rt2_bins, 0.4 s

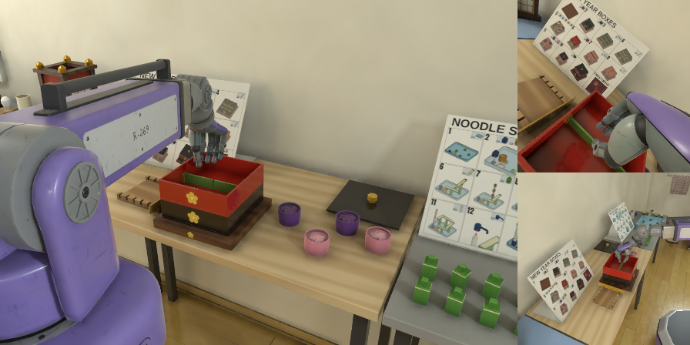R 642 198 164, -6 8 -100, 98 22 -4, 14, tips 15 33 122, 21 62 123, 4 62 123, -13 63 119, -28 64 108. Base. Camera -148 -381 619, 79 42 -45, 47 -88 0

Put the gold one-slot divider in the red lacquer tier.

0 112 143 147 125 126 72 217 128 128 128 128 128 128 128 128 128 128 128 128 128 129 128 128 128 128
